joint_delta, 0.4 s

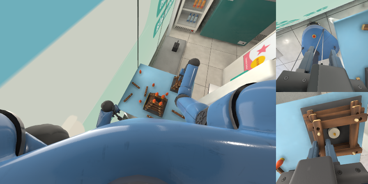R joints 30 25 75 0 -101 0, 518 -469 106, 0 0 -100, -50 -87 0, 20. L joints -17 -26 128 0 -102 47, 265 162 84, 0 0 -100, 50 -86 0, 42. Torso joints 756. Base. Camera 90 -7 860, 41 -5 -91, -11 -99 0

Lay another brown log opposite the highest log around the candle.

R499494521500486488512 B500500500
